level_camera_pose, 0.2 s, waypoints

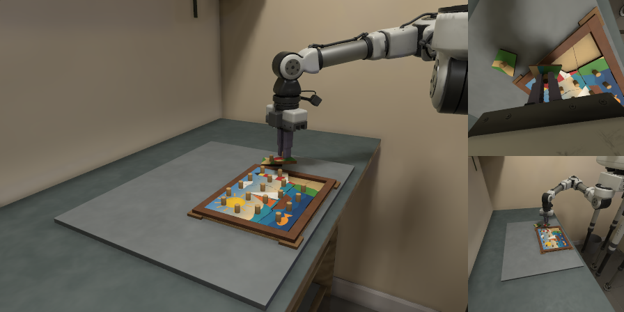R 130 305 844, 0 100 0, 53 0 -85, 10. Base. Camera 390, -1 35 94, 100 1 0
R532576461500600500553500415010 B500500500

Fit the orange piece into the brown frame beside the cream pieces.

R535576458500600500567500426000
